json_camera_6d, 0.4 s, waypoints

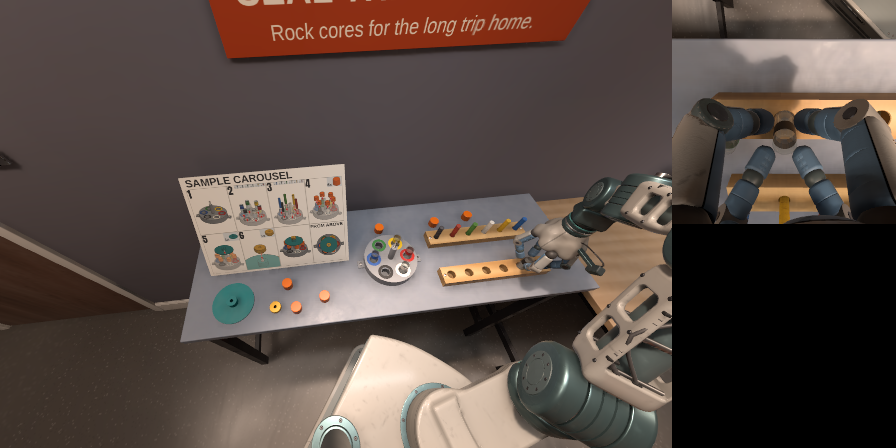R 555 100 711, 0 57 82, -79 -50 35, 32, tips 0 -25 157, 25 0 158, 0 25 157, -25 0 157. Base. Head 31 55. Camera 714, 0 -57 -82
{"arm": {"position": [0.555, 0.100, 0.711], "rotation": [-0.613, 0.649, -0.451, -0.790, -0.502, 0.352], "gripper": 0.032, "thumb": [0.000, -0.025, 0.157], "index": [0.025, 0.000, 0.158], "middle": [0.000, 0.025, 0.157], "ring": [-0.025, 0.000, 0.157]}, "base": [0.000, 0.000, 0.000], "head": [0.537, 0.963]}

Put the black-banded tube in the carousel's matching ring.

{"arm": {"position": [0.554, 0.099, 0.711], "rotation": [-0.613, 0.650, -0.450, -0.790, -0.501, 0.352], "gripper": 0.022, "thumb": [0.000, -0.020, 0.157], "index": [0.018, 0.000, 0.158], "middle": [0.000, 0.020, 0.157], "ring": [-0.019, 0.000, 0.157]}, "base": [0.000, 0.000, 0.000], "head": [0.536, 0.963]}
